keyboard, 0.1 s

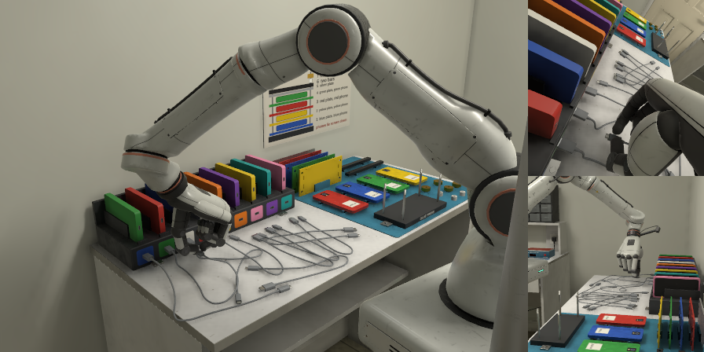R -154 538 996, -11 99 4, 83 7 55, 0, tips 20 52 155, 26 78 157, 9 64 89, -15 62 79, -31 59 72. Base. Camera 572, -1 34 94, 100 2 0

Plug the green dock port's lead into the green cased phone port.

> f3 w2 i1 e1 l2
